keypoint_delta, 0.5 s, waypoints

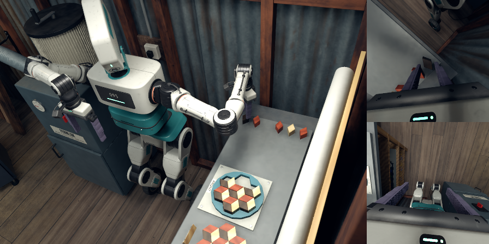R -535 898 864, 0 100 0, -88 0 47, 128. L 121 1140 1116, 0 100 0, -36 0 93, 46. Base. Camera 2073, -12 71 69, 99 16 0

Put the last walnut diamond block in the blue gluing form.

L500519498501501498498501506 B500500500
